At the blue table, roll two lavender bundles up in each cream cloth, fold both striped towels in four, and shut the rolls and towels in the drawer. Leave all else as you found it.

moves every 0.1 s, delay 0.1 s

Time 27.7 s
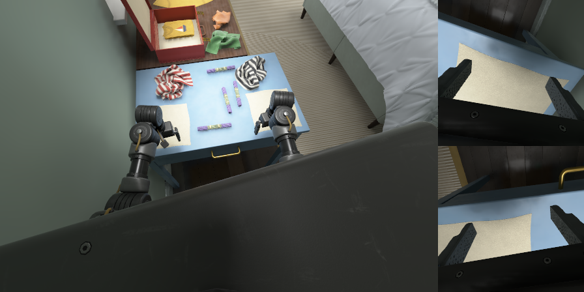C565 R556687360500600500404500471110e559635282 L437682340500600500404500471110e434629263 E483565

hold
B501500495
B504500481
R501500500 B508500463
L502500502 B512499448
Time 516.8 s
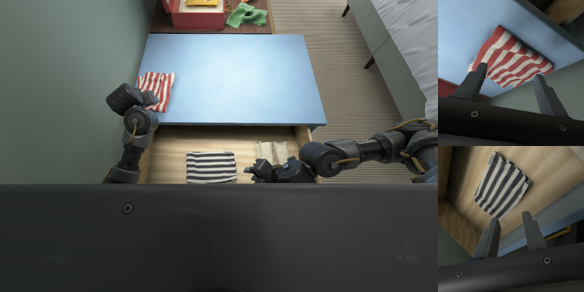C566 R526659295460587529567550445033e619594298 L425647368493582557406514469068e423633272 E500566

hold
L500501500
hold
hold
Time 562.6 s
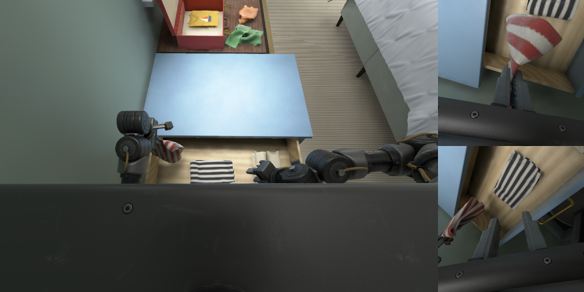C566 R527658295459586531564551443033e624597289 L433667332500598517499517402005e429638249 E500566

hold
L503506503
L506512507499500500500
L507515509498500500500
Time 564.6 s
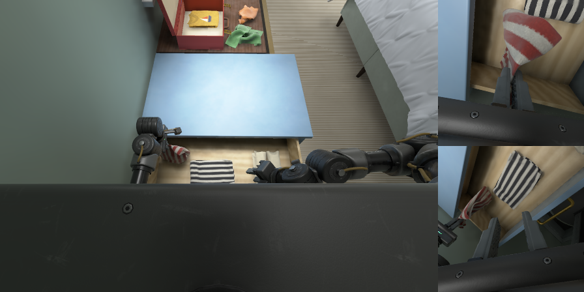C566 R527658295459586531564551443033e624597290 L435691337500600508499508400005e432637255 E500566

L493510494499500500500
L493510494499500500500
L493510494499500500500
L495507496
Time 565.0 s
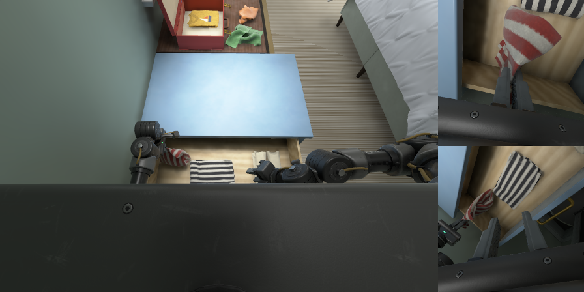C566 R527658295459586531564551443033e624597289 L432696335500600506499506400005e432637254 E500566

L498502498
hold
hold
hold
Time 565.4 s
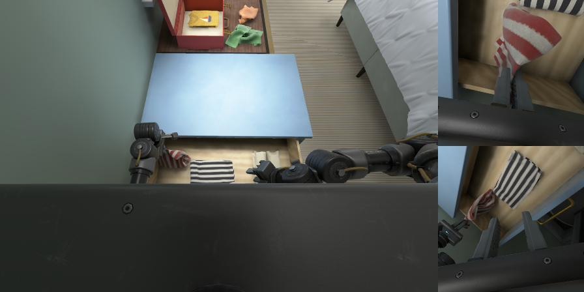C566 R527658295459586531564551443033e624597289 L431697334500600506499506400005e432637253 E500566

hold
hold
hold
hold
hold
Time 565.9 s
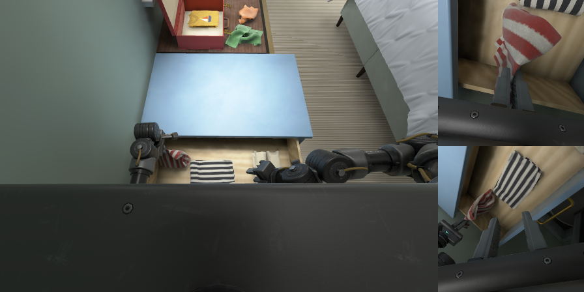C566 R527658295459586531564551443033e624597289 L431697334500600506499506400005e432637253 E500566

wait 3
R486500507496504504506 L500491501
R472501514492508509510 L501482503
R464501519489510511500e470490539 L501478504501500500500
R464502518488510511506 L500479504
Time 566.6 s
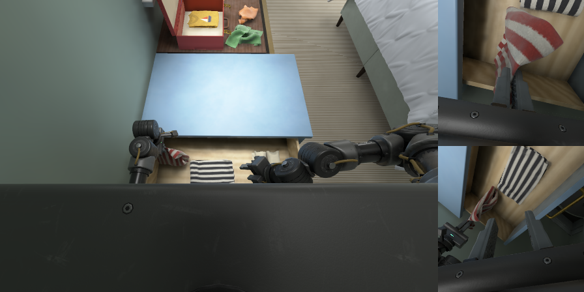C566 R520658298455584528556552435043e619596296 L431692335500600506499506400005e431637254 E500566

R464500518489509511500 L501478503
R464500517489509511505 L502476503
R466499518489510511500 L502477502501500500500
R465500519489510511505 L501478503
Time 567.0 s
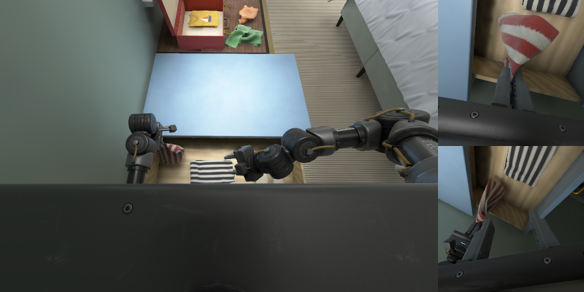C566 R503659307444580521536546419052e607596307 L432682336500600507499507400005e430637255 E500566

R465500519490510511500 L501478504
R464500519490509511504 L501477504e504499507
R465500518489509511500 L501477503501500499500e505499506
R465499519489510512505 L501480502e503499506
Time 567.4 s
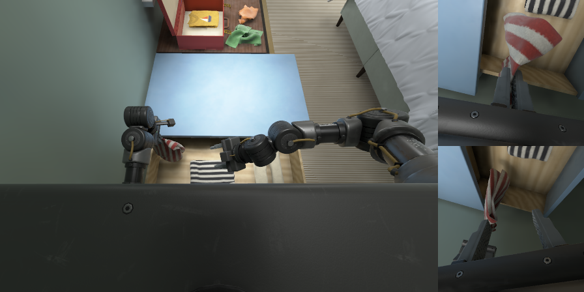C566 R491659314436575518520539410061e601599308 L433674337500600508499508400005e431637257 E500566

R465499518489510512500 L501487501e500499504
R465499519490510511504 Le500499502
R465499519490510511500 L500499500
R465500519490509511505
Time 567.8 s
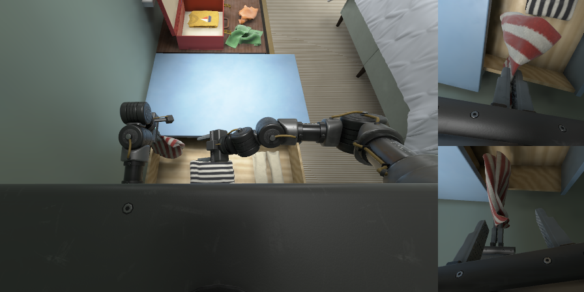C566 R476659321427566517501526403070e592603309 L433670338501600509499509400005e431637258 E500566

R465500520489509511500e475511499
R468500518490509510500e475510499
R480499512494506507500e485507498
R493499504498503503500e495503498
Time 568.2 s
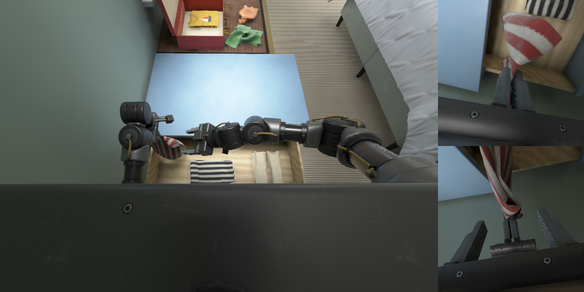C566 R462659329420557518486510402075e580609308 L433669338501600509499509400005e432637258 E500566

R500499500
hold
hold
hold
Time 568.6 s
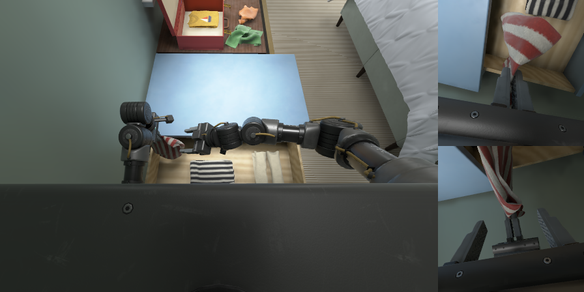C566 R462659330419556518485510402075e580609308 L433669338501600509499509400005e431637258 E500566

hold
hold
hold
hold
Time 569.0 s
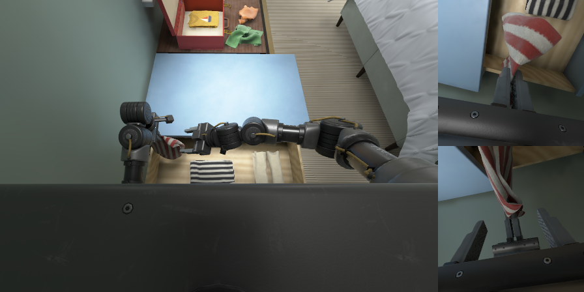C566 R462659329420556518485510402075e580609308 L433670338501600509499509400005e432637258 E500566

hold
hold
hold
hold
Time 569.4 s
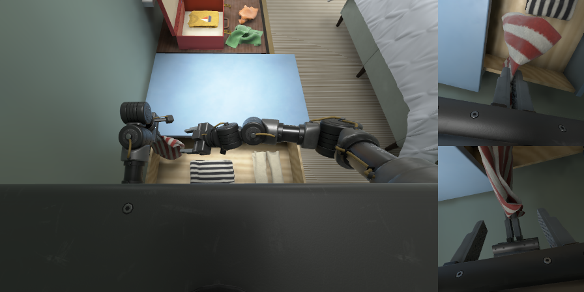C566 R462659329420556518485510402075e580609308 L433670338501600509499509400005e432637258 E500566

hold
hold
hold
hold
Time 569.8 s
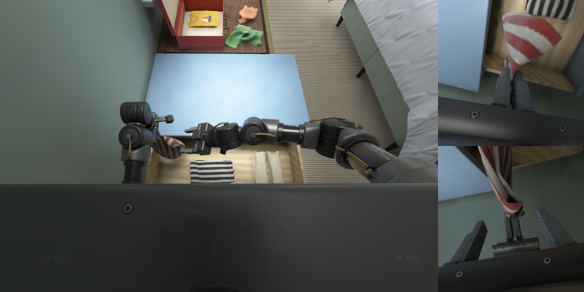C566 R462659329420556518485510402075e580609308 L433670338501600509499509400005e432637258 E500566

hold
hold
hold
hold
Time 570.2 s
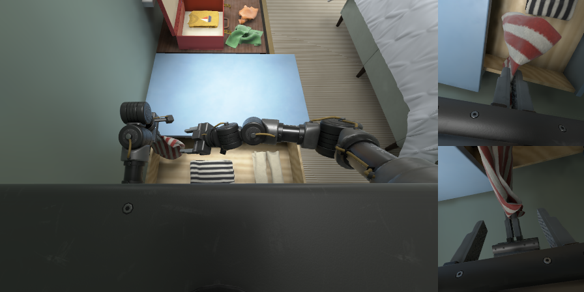C566 R462659329420556518485510402075e580609308 L433670338501600509499509400005e432637258 E500566

hold
hold
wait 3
R492508502500500500505
R484516503500500500510
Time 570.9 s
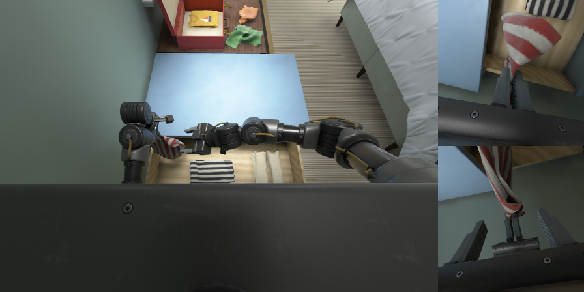C566 R461660330419556518485510402075e579609308 L433669338501600509499509400005e431637258 E500566

R479520503
R479520504
R479518504
R480517504500500500497
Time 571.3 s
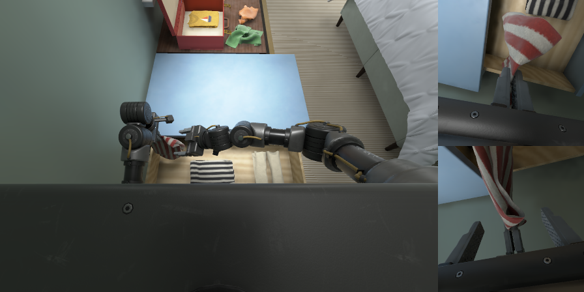C566 R452668331419556518485510402085e569613306 L433670338501600509499509400005e432637258 E500566

R480515504
R481514504
R487509502
hold
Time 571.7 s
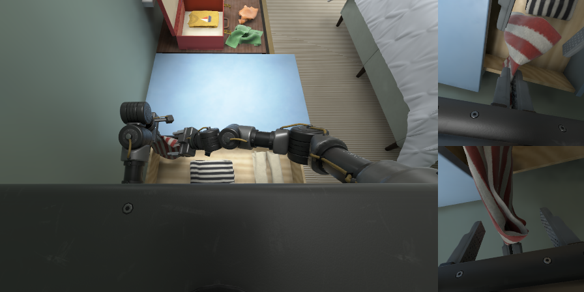C566 R445673333419556518485510402082e561614305 L433669338501600509499509400005e432637258 E500566

hold
R502500500500500500494
hold
R500501501500500500494
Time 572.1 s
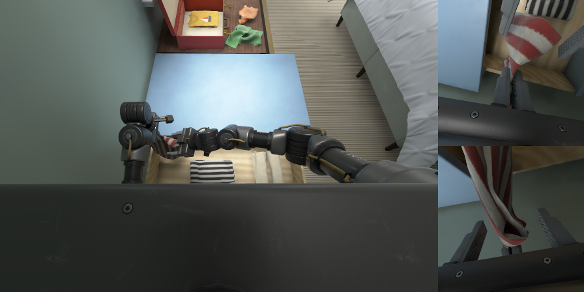C566 R445673333419556518485510402076e559614305 L433669338501600509499509400005e431637258 E500566

hold
R499500500500500500494
hold
R501499500500500500494
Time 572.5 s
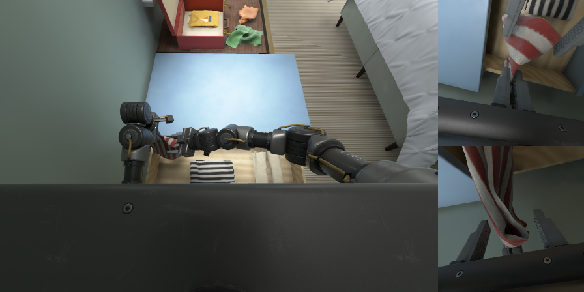C566 R445674333419556518485510402064e559614305 L433670338501600509499509400005e432637258 E500566

hold
R500500500500500500494
hold
R500500500500500500494
